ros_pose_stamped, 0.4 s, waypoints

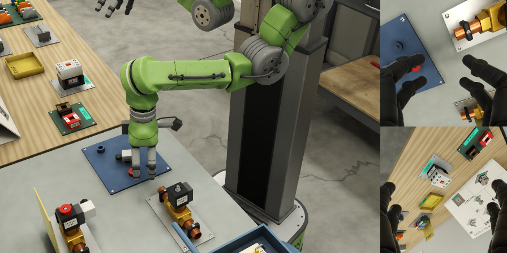R 196 -421 271, 46 -22 -86, 84 43 34, 126, tips 18 -74 147, 18 74 147, -18 74 147, -18 -74 147. L 496 32 87, 6 -1 -100, 66 75 3, 50, tips 19 33 146, 18 -33 147, -18 -33 147, -18 33 147. Base. Camera 1005 664 830, -58 -54 -61, -68 73 0
right_pose: {position: {x: 0.1957, y: -0.4214, z: 0.2714}, orientation: {x: 0.530, y: 0.806, z: 0.036, w: 0.262}}
right_gripper: {position: 0.1261}
right_thumb: {thumb_x: 0.0184, thumb_y: -0.0739, thumb_z: 0.1467}
right_index: {index_x: 0.0184, index_y: 0.0737, index_z: 0.1467}
right_middle: {middle_x: -0.0184, middle_y: 0.0737, middle_z: 0.1467}
right_ring: {ring_x: -0.0184, ring_y: -0.0737, ring_z: 0.1467}
left_pose: {position: {x: 0.4963, y: 0.0322, z: 0.0874}, orientation: {x: 0.351, y: 0.936, z: 0.004, w: 0.030}}
left_gripper: {position: 0.0502}
left_thumb: {thumb_x: 0.0186, thumb_y: 0.0329, thumb_z: 0.1464}
left_index: {index_x: 0.0184, index_y: -0.0333, index_z: 0.1471}
left_middle: {middle_x: -0.0184, middle_y: -0.0327, middle_z: 0.1467}
left_ring: {ring_x: -0.0184, ring_y: 0.0325, ring_z: 0.1467}
base: {forward: 0.0000, left: 0.0000, turn_left: 0.000}

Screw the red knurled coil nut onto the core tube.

right_pose: {position: {x: 0.1957, y: -0.4215, z: 0.2713}, orientation: {x: 0.530, y: 0.806, z: 0.036, w: 0.261}}
right_index: {index_x: 0.0184, index_y: 0.0736, index_z: 0.1467}
right_middle: {middle_x: -0.0184, middle_y: 0.0736, middle_z: 0.1467}
right_ring: {ring_x: -0.0184, ring_y: -0.0736, ring_z: 0.1467}
left_pose: {position: {x: 0.4965, y: -0.0034, z: 0.0673}, orientation: {x: -0.045, y: 0.999, z: -0.005, w: 0.006}}
left_gripper: {position: 0.0507}
left_thumb: {thumb_x: 0.0186, thumb_y: 0.0336, thumb_z: 0.1464}
left_index: {index_x: 0.0184, index_y: -0.0334, index_z: 0.1470}
left_middle: {middle_x: -0.0184, middle_y: -0.0328, middle_z: 0.1467}
left_ring: {ring_x: -0.0184, ring_y: 0.0323, ring_z: 0.1466}
base: {forward: -0.0001, left: 0.0001, turn_left: 0.000}
